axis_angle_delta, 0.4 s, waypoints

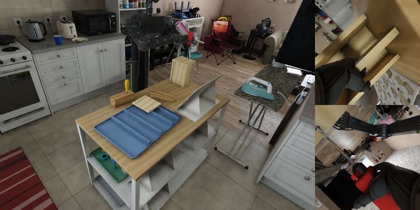R 464 225 1207, 73 68 -4, -68 72 -9, 31, tips 12 -2 106, 22 45 100, 4 38 100, -12 40 99, -24 48 90. L 501 191 913, 98 -20 -6, 21 97 12, 0, tips 6 -34 101, 17 -36 54, 4 -34 54, -8 -29 49, -20 -72 92. Base. Camera 1633 -1054 1646, -64 51 -57, 58 81 7

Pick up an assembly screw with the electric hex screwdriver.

right position: 0.0 0.0 0.5; rotation: -0.86 0.50 0.08 0.2; gripper: 1.5; thumb: -0.3 2.5 0.2; index: -0.5 -1.3 -0.7; middle: 0.1 -0.7 -0.5; ring: 0.4 -0.8 -0.6; little: 0.4 -0.7 -0.3
left position: 0.0 0.0 -0.2; rotation: 0.79 -0.62 -0.01 0.6; gripper: 0.0; thumb: 0.1 -0.5 -0.1; index: -0.1 0.1 -0.2; middle: 0.0 0.0 0.0; ring: 0.0 -0.3 -0.4; little: 0.0 0.0 0.0
base: 0.0 0.0 0.0
